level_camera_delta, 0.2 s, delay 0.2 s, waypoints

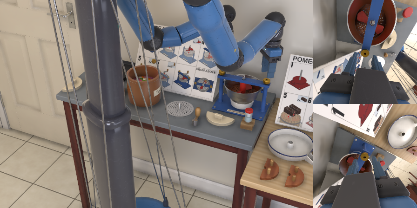R 436 883 1521, 0 100 -1, 20 0 -98, 43. L 262 883 1607, 0 100 0, -40 0 -91, 44. Base. Camera 1087, -2 56 83, 100 3 0

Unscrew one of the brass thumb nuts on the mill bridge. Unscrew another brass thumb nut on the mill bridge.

R500506500500526500500 L499506500500518500500 B500500500
